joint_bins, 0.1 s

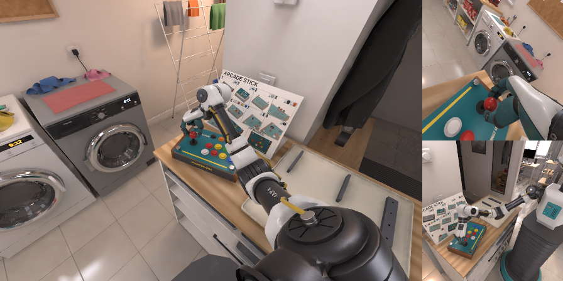R joints 38 29 87 52 -95 -33, 563 -348 113, -1 0 -100, 77 64 0, 30, tips 15 23 124, 24 68 125, 6 69 126, -10 40 66, -21 39 59. Torso joints 364. Base. Head -38 42. Camera 71 -56 611, 57 -45 -69, -61 -79 1

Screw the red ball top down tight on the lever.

122 119 138 96 130 162 33 128 130 128 128 126 128 128 126 127 128 128 128 128 128 128 128 128 128 128 128 128
